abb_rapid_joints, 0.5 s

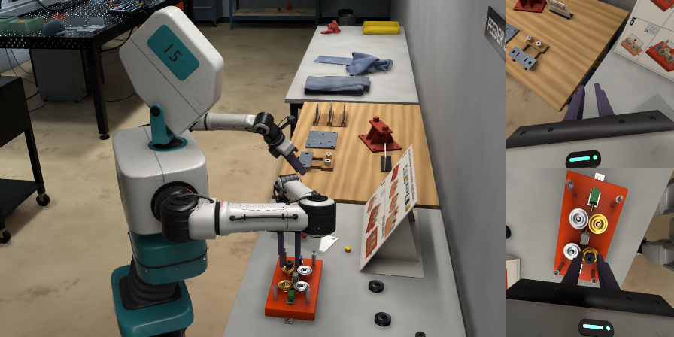R joints 89 19 -103 104 -94 78 -161, 391 -36 71, 0 -1 -100, -92 39 0, 34. L joints 69 64 -70 102 -125 70 52, 594 379 160, 56 11 -82, 20 -98 1, 25. Torso joints 403. Base. Camera -121 -1372 1059, 26 87 -43, 95 -31 -3
T_ROB_R: MoveAbsJ [88.7,19.2,-102.8,104.2,-94.4,78.0,-161.3], vmax, fine, tool0;
T_ROB_R: g_MoveTo 33.7;
T_ROB_L: MoveAbsJ [68.8,64.0,-69.6,102.1,-125.4,69.9,52.1], vmax, fine, tool0;
T_ROB_L: g_MoveTo 24.7;
Set_torso [402.8];
Set_base [0.0,0.0,0.0];

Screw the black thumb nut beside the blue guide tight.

T_ROB_R: MoveAbsJ [88.6,19.3,-102.8,104.1,-94.5,77.9,-161.4], vmax, fine, tool0;
T_ROB_R: g_MoveTo 0.0;
